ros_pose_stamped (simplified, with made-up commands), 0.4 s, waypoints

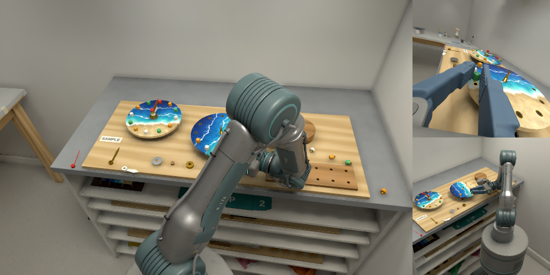R 442 -46 96, 34 94 -4, 94 -34 0, 14. Base. Camera -201 -171 789, 68 19 -71, 21 -98 -5
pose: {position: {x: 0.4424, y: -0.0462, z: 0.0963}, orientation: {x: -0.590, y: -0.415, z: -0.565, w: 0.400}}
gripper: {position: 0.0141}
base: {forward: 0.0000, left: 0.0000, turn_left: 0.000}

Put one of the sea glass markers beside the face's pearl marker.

pose: {position: {x: 0.4440, y: -0.0467, z: 0.0946}, orientation: {x: -0.590, y: -0.415, z: -0.565, w: 0.400}}
gripper: {position: 0.0108}
